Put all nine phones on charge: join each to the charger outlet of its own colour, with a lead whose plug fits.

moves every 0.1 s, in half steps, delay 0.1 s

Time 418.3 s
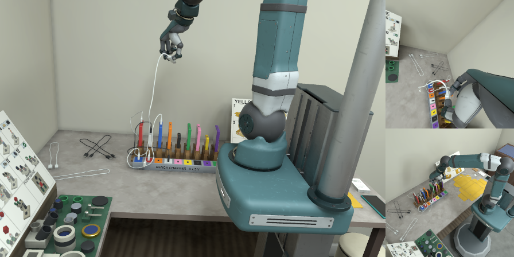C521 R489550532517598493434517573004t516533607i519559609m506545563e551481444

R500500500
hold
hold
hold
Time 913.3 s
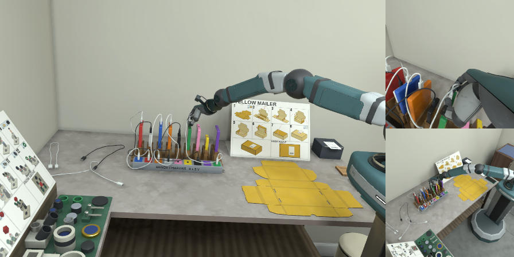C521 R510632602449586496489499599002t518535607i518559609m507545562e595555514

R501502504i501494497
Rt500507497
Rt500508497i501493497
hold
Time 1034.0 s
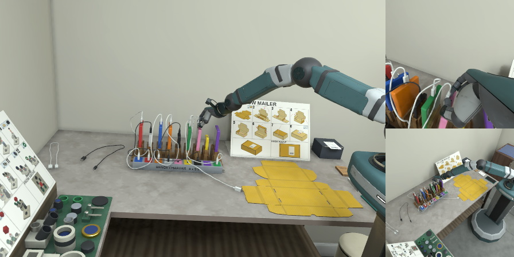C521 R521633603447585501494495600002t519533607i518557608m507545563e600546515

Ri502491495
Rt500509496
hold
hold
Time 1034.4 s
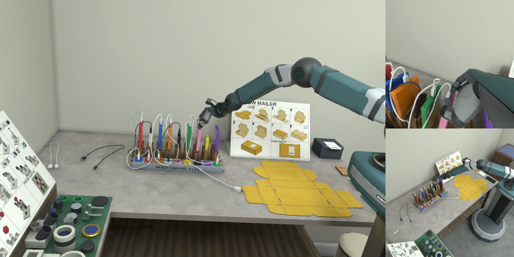C521 R521633603447585501494495600002t519533607i519557608m507545563e600546515

R498494501
R496490499
R498488499
R504490499502500501500
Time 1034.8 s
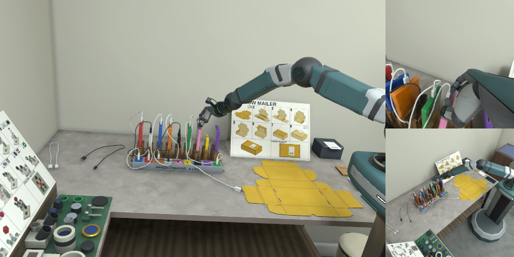C521 R521632603447585500493495600002t518533607i519557608m507545563e600545515

R511494501511502507500
R516498504519502513500
R515502500519502513500
R510504497515500510500
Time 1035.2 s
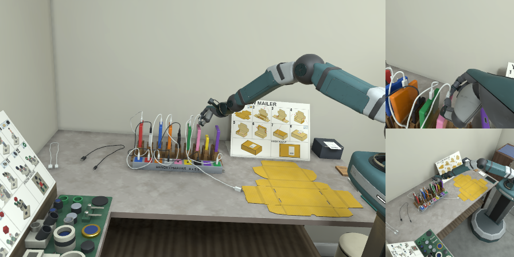C521 R523631604442581507495488599002t518533607i519557608m507545563e601543514

hold
hold
hold
hold
R500508500498502501500
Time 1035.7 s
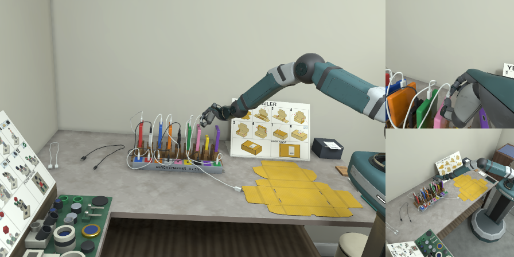C521 R524631604439578513495481598002t518533607i519557608m507545563e601542515

R500512500496502501500
R500508500
Rt501511495i502489494
R500506500500500500500t501513494i502487493
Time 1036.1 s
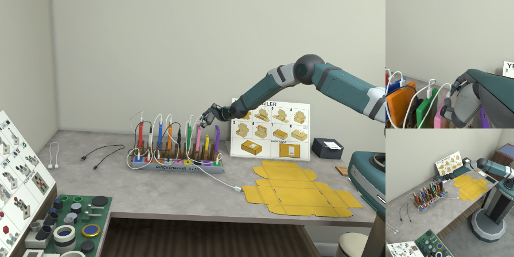C521 R524632604438578512496482598002t518533607i519557608m507545563e601543515

Rt501514492i501486491
Rt502516491i501484490
Rt502518490i502483488
Rt502519489i503482487
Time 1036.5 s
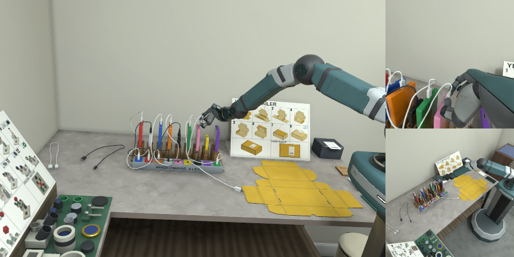C521 R524632604438578512496482598002t519534607i519557608m507545563e601543515

Ri504482488
hold
hold
R498506499
R496506499
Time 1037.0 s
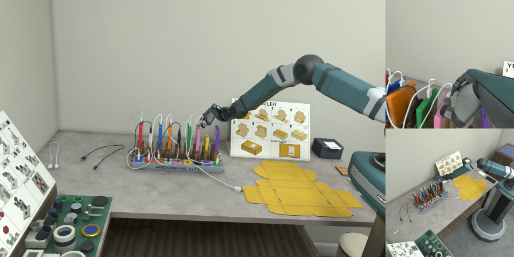C521 R524632604438578512496482598002t519534607i518557608m507545563e601543515

hold
R498506499
hold
hold
R496506499
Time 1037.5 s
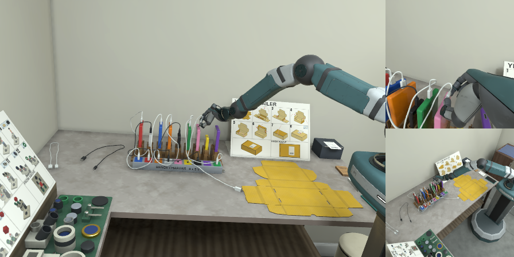C521 R523632604438578512496482598002t519534607i518557608m507545563e601544515

hold
R496506499
hold
hold
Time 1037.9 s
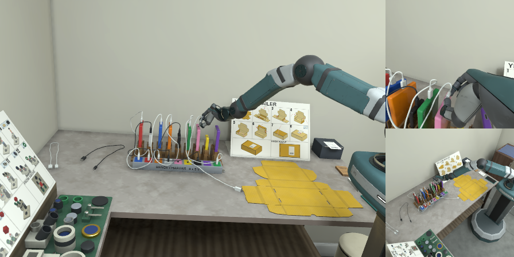C521 R523633604438578512496482598002t519534607i518557608m507545563e600544515

R500502500500500500500
R500502500
hold
hold
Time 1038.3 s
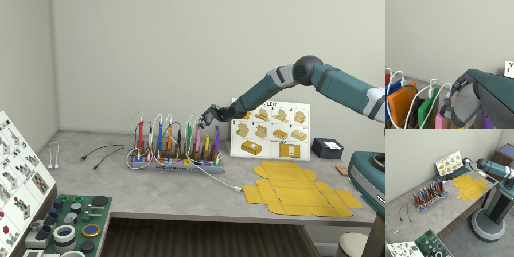C521 R523633604438578512496482598002t519534607i518557608m507545563e600544515

hold
hold
R500502500499500498500
R498502499493498492500
R494502500487496485500
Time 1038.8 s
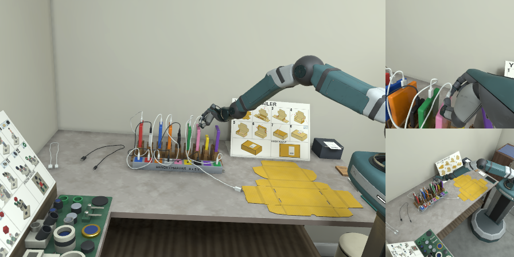C521 R523633604439578512496482598002t519534607i518557608m507545563e600544515

R492502502484496482500t500517490i504483489
R494504502483498484500t500514492i503486491
R496504501489500491500t500516491i503484489
Rt500518490i504483488
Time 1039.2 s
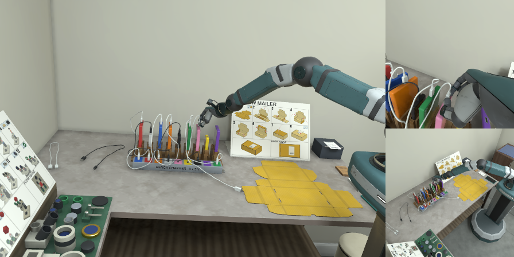C521 R522633604448585501492494600002t519534607i518557608m507545563e600546515

Rt501519489i504482487
hold
Rt502521487i505479485
R499506498501502504500t502527482i506475480
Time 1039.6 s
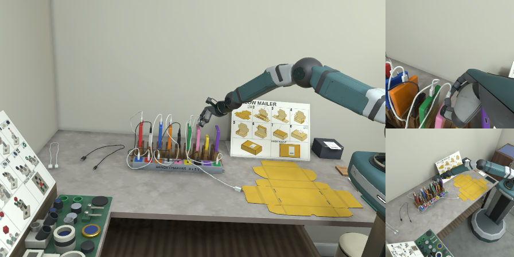C521 R522633604449586500492496600002t519534607i518557608m507545563e600546515

R499508498500504506500t503528481i507474479
R498508499499502502500t503528480
R496510499499498498500i507474478
R495512497
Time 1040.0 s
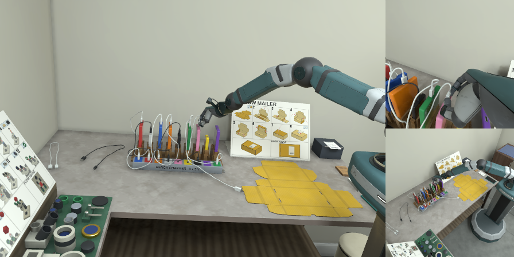C521 R522633604447585501494495600002t519534607i518557608m507545563e600546515

R497514497501500502500
hold
hold
R495516497499498498500
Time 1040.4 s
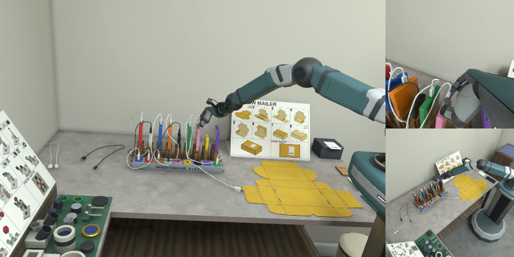C521 R522633603447585501494495600002t519534607i518557608m507545563e600546515

R493518498503494495500
R493520496502494493500
R493520496503494495500
R493522496502498499500
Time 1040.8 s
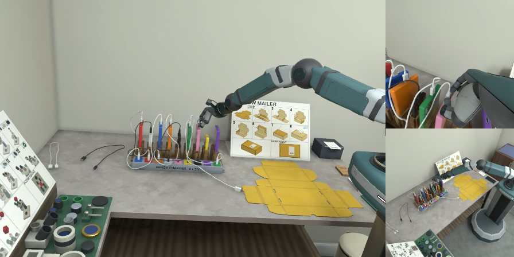C521 R522634603449586501491494599002t519534607i518557608m507545563e600547515

R494524495501502504500
R494526495
R493528496499498498500
R493530496
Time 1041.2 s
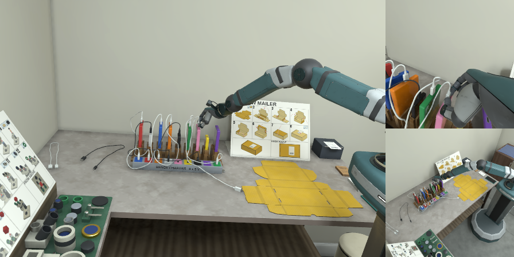C521 R522634603448585502491492599002t519534606i518558608m507545563e600547515

hold
R497520497498500501500
hold
hold
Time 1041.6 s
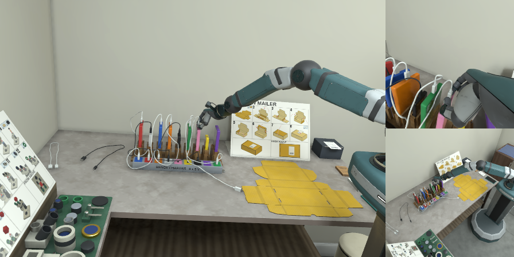C521 R521636603448586502490492599001t520535606i518558608m507545563e599548515

R498510499
R498502499500500500500t501521486i505479485
R498500499t500508496i501492496
Rt500499500i500501500
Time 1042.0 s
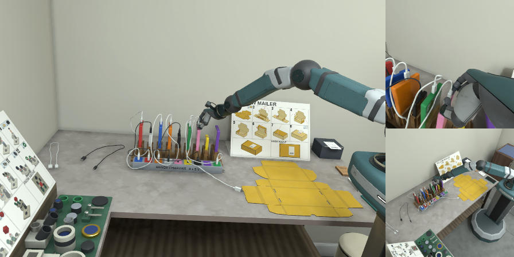C521 R521636603449586502490492599001t520534607i518558608m507545563e599548515

Rt500497500i499503500
Rt500494500i499505500
Rt499489501i499510499m500499505
Rt498490502i499510499m500498507
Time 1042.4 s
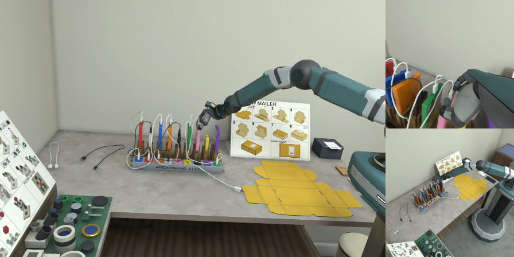C521 R520636603448586502490492599005t520532606i518561609m507545563e599548515

Rt497492501i500505499m500499509
R505496503t497495500
R517470501500502500500t496497500m500501504
R527440494t498499499i500499500m500500503
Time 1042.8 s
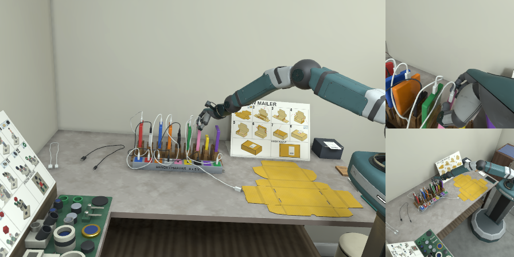C521 R521635603449586502490492599018t518523607i517569608m507543572e599547515

R529426477t500504500
R525432459
R520440448500498500500
R517448445499496498500t501502500
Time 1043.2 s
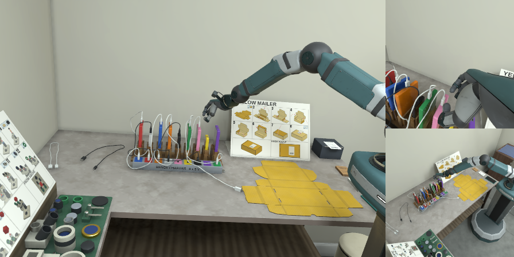C521 R527621598448585503491492599016t516524607i517568607m507543574e603531511

R510470462
R502490485
hold
hold
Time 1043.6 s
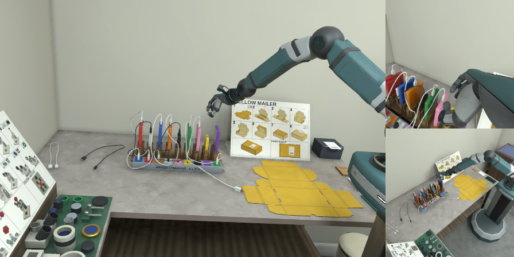C521 R529614591449586502489492599014t517526607i517568607m507543574e606521506

hold
hold
R525526480t500497500i500502500
R550552458499500498500
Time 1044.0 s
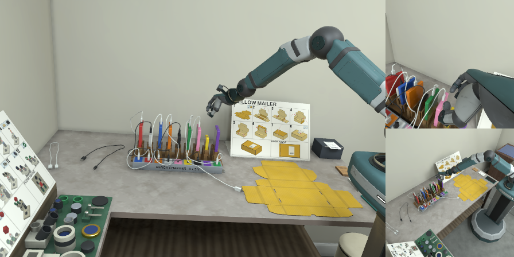C521 R529614591449586501489492599014t517526607i517568607m507543574e606521506

R560558449499500496500
R558558450t500499500
R558562448499500496500
R558562448499500496500
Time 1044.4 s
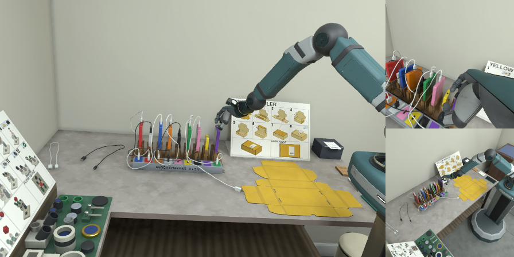C521 R541626580450587502490492599017t517524607i517570608m507543574e608518505

R558560448499500496500
R558560448499500496500
R558560448499502496500
R556560448499502496500
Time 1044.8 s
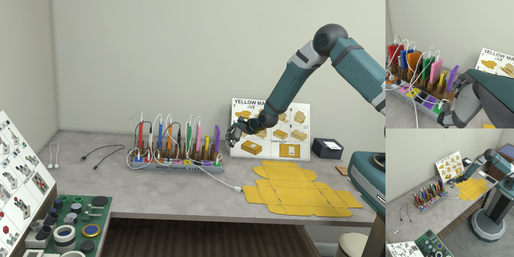C521 R554640569453588501490493599018t517524607i517570608m507543574e609519507

R555560446499500496500
R553562447499500496500
R547564453499500496500
R539566461499500496500
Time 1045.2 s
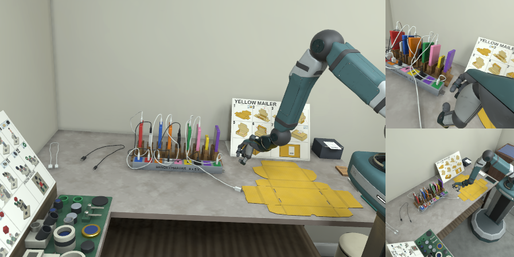C521 R566653557455589501490494599018t517524607i517570608m507543574e608524510

R523562479
R508552491498500499500
R502530499
hold
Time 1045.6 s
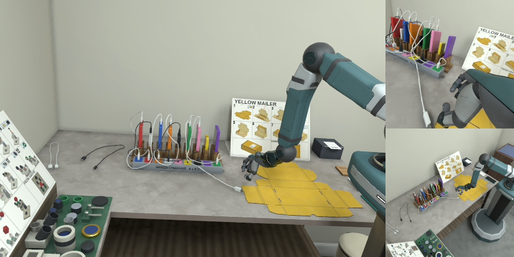C521 R572666551457590500490495599018t517524607i517570608m507543574e606534515

R500500500
hold
hold
hold
R532470503503502497500t500510500i500495500
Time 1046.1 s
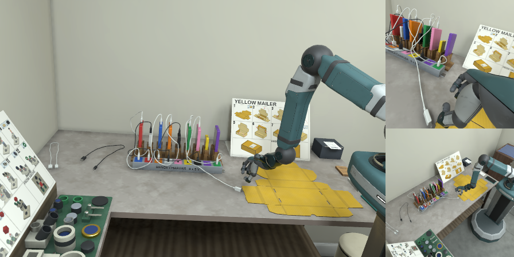C521 R571668551457590500490495599018t517524607i517570608m507543574e606535515

R564444506504506493500
R585442504504508493500t500505500i500495500
R592450500502512493500i501495500
R595454497502514493500i501495500
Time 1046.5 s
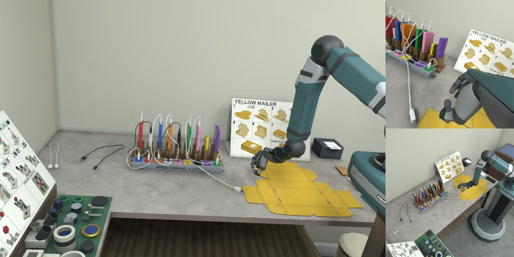C521 R583659552460592504494493600007t517532607i517565608m507543574e613526515

R590456494502512493500t501500500
R557472496t500503500i500498500
R520492498501502498500t500502499i500498499
Rt501509496i501491496m500500498
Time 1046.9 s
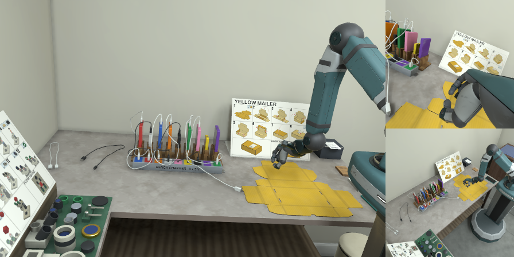C521 R601650551465593508502492600006t518531607i518561608m507543574e624517513

Rt500502499i500497499m500501500
Rt501508497i501493497m500500498
Rt500497502i499505503m500500501
B504500500
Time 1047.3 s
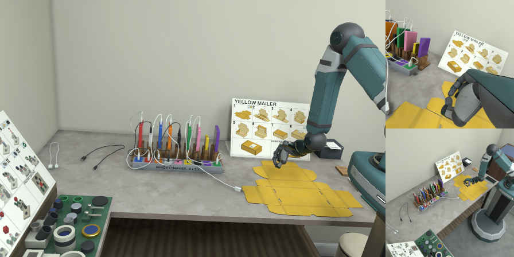C521 R601650551465593509502491600000t518537605i519555606m507544573e624517513

B516500500
R498500501 B532500500
Ri500501500 B545500500
B550500499
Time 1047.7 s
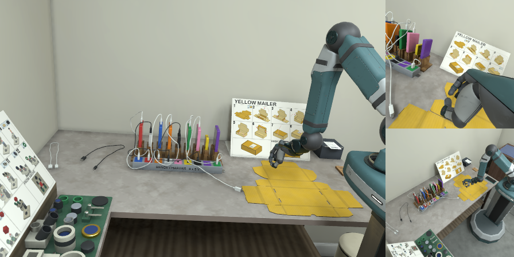C521 R595650551465593509502491600002t518534606i518560608m507543574e617517513

B546500499
B536500500
B522500500
hold
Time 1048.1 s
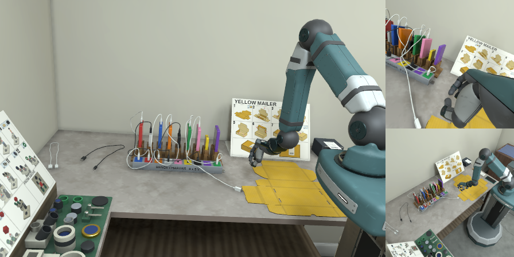C521 R574650550465593509502491600003t518534606i518560608m507543574e598517512

hold
hold
hold
hold
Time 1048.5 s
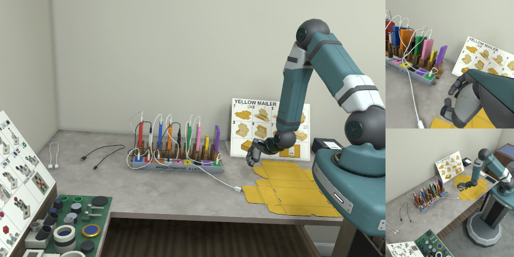C521 R573650550465593509502491600003t518534606i518560608m507543574e596517512

hold
hold
R502536499499512511500
R503572497496522522500
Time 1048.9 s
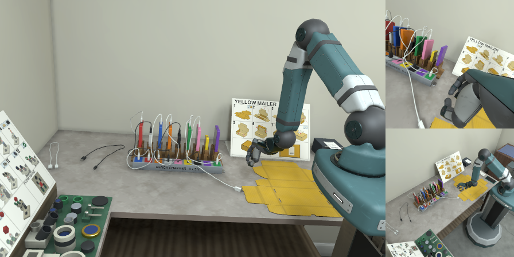C521 R573650550465593509502491600003t518534606i518560608m507543574e596517512

R505576496496522522500
R506560498497518520500
R503534497499510511500
hold
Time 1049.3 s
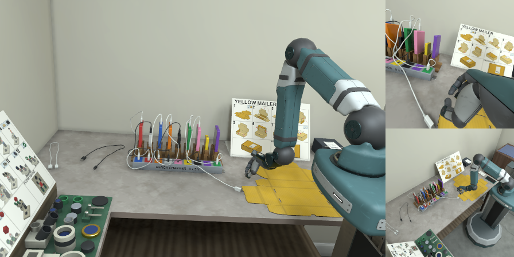C521 R573664550453587513518495598003t518534606i518560608m507543574e593534521

hold
hold
hold
R490512495489506505500
R480524487478512511500
